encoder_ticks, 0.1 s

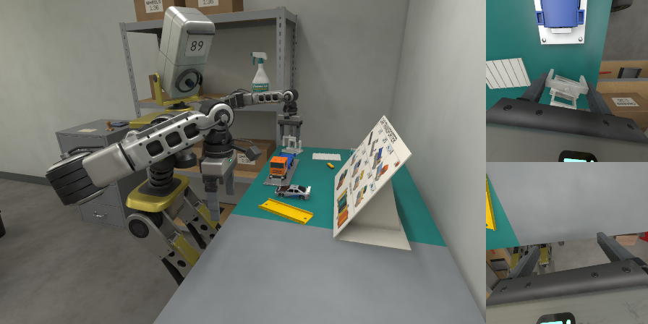R joints 146 86 -123 125 106 -106 41, 302 -354 969, 0 0 -100, 0 -100 0, 110. L joints 95 80 -89 100 -88 95 90, 399 434 892, 1 0 -100, -94 34 0, 71. Torso joints 311. Base. Camera 494 -899 1294, -23 90 -37, 97 23 -4
3709,3024,648,3472,3260,837,2509,110,3134,2957,1030,3182,1042,3134,3069,71,311,0,0,2048

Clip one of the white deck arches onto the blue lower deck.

3709,3024,648,3472,3260,837,2509,110,3148,2915,1059,3243,1072,3170,3255,61,311,0,0,2048
